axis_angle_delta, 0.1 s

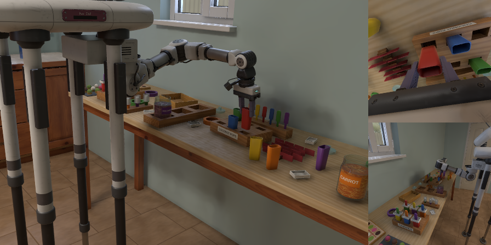R 652 -297 1001, 17 -1 -99, 11 99 1, 46. Base. Camera -494 -1172 1407, 64 70 -31, 75 -66 4

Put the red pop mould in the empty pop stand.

position: -0.1 0.1 -3.1; rotation: 0.20 0.93 -0.31 0.1; gripper: 4.0
base: 0.0 0.0 0.0
